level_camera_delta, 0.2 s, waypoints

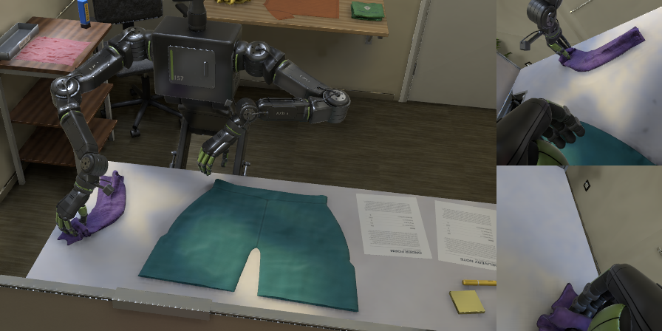R -483 1269 1340, 2 100 2, -72 3 -69, 9, tips 15 32 125, 21 55 126, 4 57 125, -13 60 121, -28 59 109. L -66 1142 1527, 0 100 -1, 91 0 42, 49, tips 15 -15 124, 21 -79 125, 4 -79 125, -12 -79 122, -27 -81 110. Base. Camera 2027, 2 60 80, 100 -4 0

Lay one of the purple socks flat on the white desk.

R504502504500500500491t500508500i500491499m500492500r500492500l500492500 L501500500t500501500i500499500m500500500r500500500l500501500 B500501500
